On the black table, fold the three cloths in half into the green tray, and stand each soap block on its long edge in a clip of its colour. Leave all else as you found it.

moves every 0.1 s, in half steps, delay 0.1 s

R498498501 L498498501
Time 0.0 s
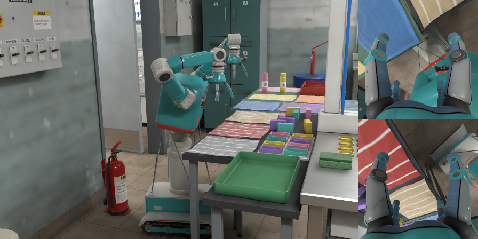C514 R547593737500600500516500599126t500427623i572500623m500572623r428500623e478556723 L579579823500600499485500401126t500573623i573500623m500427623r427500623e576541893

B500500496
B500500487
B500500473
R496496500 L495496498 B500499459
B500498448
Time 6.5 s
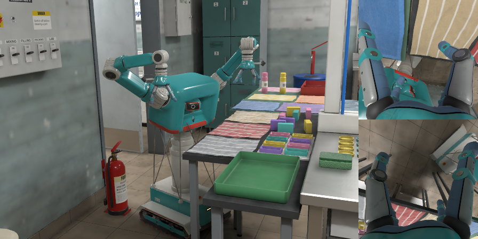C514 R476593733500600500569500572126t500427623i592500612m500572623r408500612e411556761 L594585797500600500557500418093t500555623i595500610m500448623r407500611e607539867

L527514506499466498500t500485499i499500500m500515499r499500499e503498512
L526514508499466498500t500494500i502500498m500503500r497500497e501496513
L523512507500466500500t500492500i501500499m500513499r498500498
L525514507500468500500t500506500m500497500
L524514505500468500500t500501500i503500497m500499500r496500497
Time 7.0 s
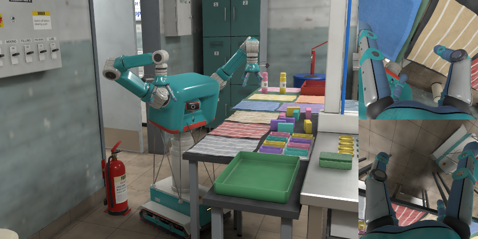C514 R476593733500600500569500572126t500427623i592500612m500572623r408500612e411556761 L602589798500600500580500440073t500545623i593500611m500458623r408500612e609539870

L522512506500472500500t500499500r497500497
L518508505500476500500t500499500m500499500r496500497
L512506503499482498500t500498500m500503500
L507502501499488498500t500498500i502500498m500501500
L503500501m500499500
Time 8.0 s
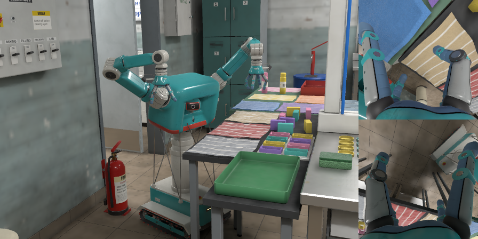C514 R476593733500600500569500572126t500427623i592500612m500572623r408500612e411556761 L607593799500600500592500460075t500544623i592500613m500456623r404500609e610540871

L498496501
L496494502
hold
hold
hold
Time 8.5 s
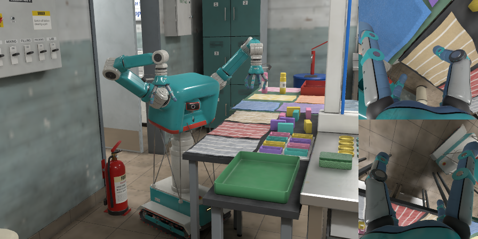C514 R476593733500600500569500572126t500427623i592500612m500572623r408500612e411556761 L607592799500600500592500460075t500544623i592500612m500456623r404500609e610540871

hold
R500496500501500497500
R505496498502498495500
R511498495505496491500e500514480
R516500491508492488500e500522470
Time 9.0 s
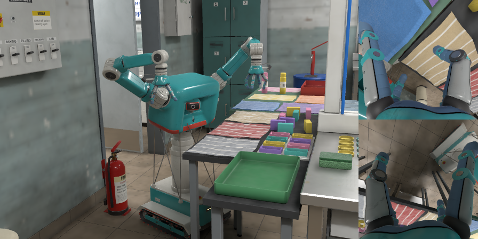C514 R477593732503600501569498573126t500427623i592500612m500572623r408500612e411556760 L607592799500600500592500460075t500544623i592500612m500456623r404500609e610540871

R523498488511490484500e501528462
R530498485512488482500e507532456
R537498484513486479500e511536449
R545498483516484478500e517538444
R555496485517482475500e527540438
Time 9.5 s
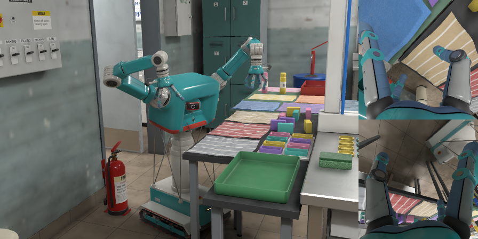C514 R485593728518597513558479578126t500427623i592500612m500572623r408500612e412564750 L607592799500600500592500460075t500544623i592500612m500456623r404500609e610539872

R563496485517478475500e537544434
R571494487517474475500
R578494490516472478500
R586494493515468478500e574532435
R594496496511462480500e584524442
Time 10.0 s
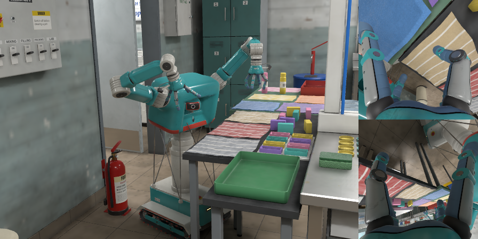C514 R505593725533588535531455584126t500427623i592500612m500572623r408500612e424575731 L607592799500600500592500460075t500544623i592500612m500456623r404500609e610539872

R602498499506458480500e596512449
R606506502500454480500e606502458
R610510507494450481500e609494470
R610512511486446484500e616488480
R608512516481446486500e621476493
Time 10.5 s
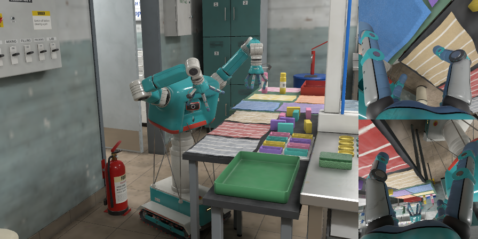C514 R533594725528582550486452587126t500427623i592500612m500572623r408500612e451578719 L607592799500600500592500460075t500544623i592500612m500456623r404500609e610540871

R603512521477446488500e614468507
R598510525474448490500e611462519
R587508525472448490500e602458529
R578504525469450494500e594456540
R571498522467454495500e585456546
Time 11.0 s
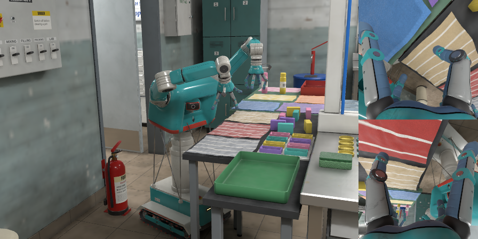C514 R560598730512591540440474576126t500427623i592500612m500572623r408500612e482569721 L607592799500600500592500460075t500544623i592500612m500456623r404500609e610539871

R561494519468458497500e572458549
R550490515469460498500e564460551
R542486510470464500500e555464550
R536482506471470499500e544470546
R528482505474474500500e534476542
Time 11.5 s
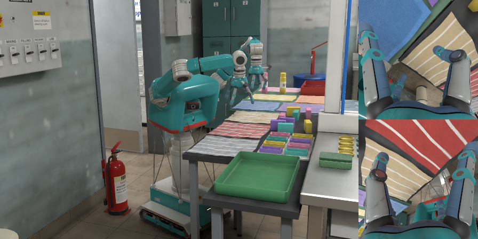C514 R574596734502599515415494553126t500427623i592500612m500572623r408500612e502558735 L607592799500600500592500460075t500544623i592500612m500456623r404500609e610539871

R519484505479478503500e527480536
R512484503486484502500e518484527
R507488501491490500500
R503494501496496500500
hold
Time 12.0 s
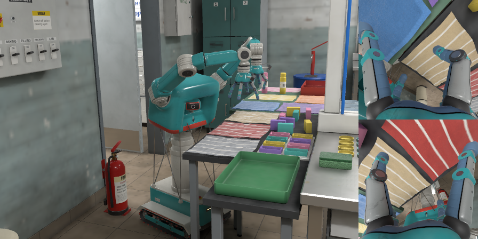C514 R579593734500600501408500539126t500427623i592500612m500572623r408500612e508553743 L607592799500600500592500460075t500544623i592500612m500456623r404500609e610539871

hold
hold
hold
R499496503
R499494503
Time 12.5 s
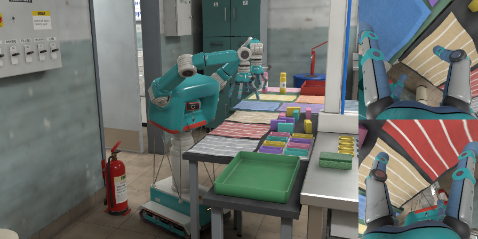C514 R579593734500600500408500540126t500427623i592500612m500572623r408500612e508553743 L607592799500600500592500460075t500544623i592500612m500456623r404500609e610539871

hold
hold
R498496501
hold
R498498501t500501500m500499500
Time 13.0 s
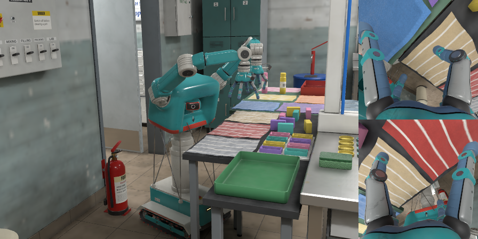C514 R579593734500600500408500540126t500427623i592500612m500572623r408500612e508553743 L607592799500600500592500460075t500544623i592500612m500456623r404500609e610539871

R499502503 L498500501
R500506504t500503501m500496502 L500506500t500499500
R502508505t500513503i502500498m500482504r498500498 L499510498
R503510507t500505500i504500496m500496500r496500496 L498512496m500501500
R504512509 L498514496
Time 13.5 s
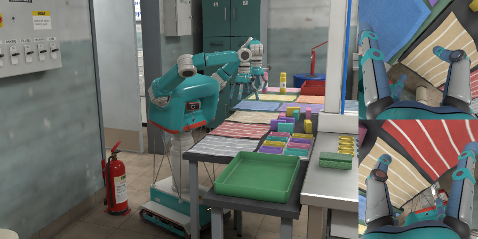C514 R579595735500600500408500540115t500435625i592500613m500563626r408500612e508553743 L607594799500600500592500460074t500544623i592500612m500456623r404500609e611540871

R503514507t500499498m500504497 L499514498t500497500m500504500
R503514507t500501499 L499512498t500499500m500501500
R503514507t500509502i503500497m500486502r497500497 L498512496t500497500m500504500
R504514509t500503500i504500496m500499500r496500496 L500514496t500500499i503500497m500499500
R504514509t500503499m500497499 L500514496t500499500m500500499
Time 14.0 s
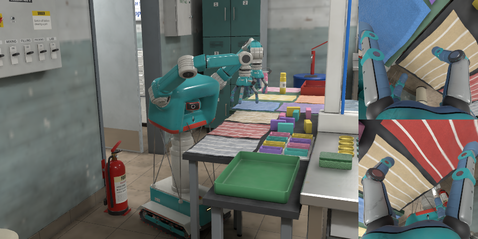C514 R581599736500600500408500540107t500439624i592500612m500560625r408500612e509555743 L607598798500600500592500460069t500541623i592500612m500459623r404500609e611541870

R503512507m500501498 L498514496m500499500
R503512507t500501499m500499499 L498512496m500501500
R505512507t500503500m500496500 L498512496
R505514507t500504500m500495500 L499514498i505500496
R503514507t500504500 L499514498
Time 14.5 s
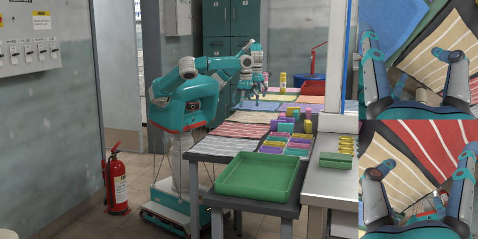C514 R582603738500600500408500540103t500442623i592500612m500558623r408500612e510556742 L607603796500600500592500460068t500541623i592500613m500459623r404500609e612543868

R503512507t500503500m500496500 L500512496t500499500
R503512507t500502500m500495500 L500512496
R503514507t500508500 L501514497t500497500i501500499m500504500
R503514507t500503500m500495500 L499514498t500499500m500501500
R503512507t500508500m500495500 L498512496t500497500m500504500
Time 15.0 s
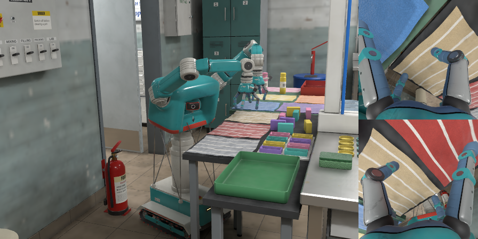C514 R583608740500600500408500540089t500449623i592500612m500551623r408500612e511558742 L607607795500600500592500460065t500539623i596500609m500461623r404500609e613544867

R504512509t500501500m500495500 L498512496t500501500i501500499m500499500
R504512509t500507500m500495500 L498514496t500500499m500501500e497502493
R503512507t500501500m500495500 L498514496t500501500i502500498m500499500
R503512507t500508500m500495500 L498512496t500499500m500501500
R505512507t500504500m500495500 L501512497
